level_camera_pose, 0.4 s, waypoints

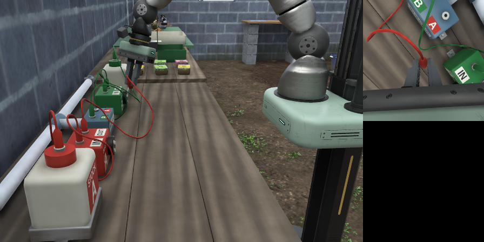R -163 255 997, -23 96 -16, -88 -13 45, 13. Base. Camera 397, 0 37 93, 100 0 0
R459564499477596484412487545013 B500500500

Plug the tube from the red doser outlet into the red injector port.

R441565491463583458419494559000
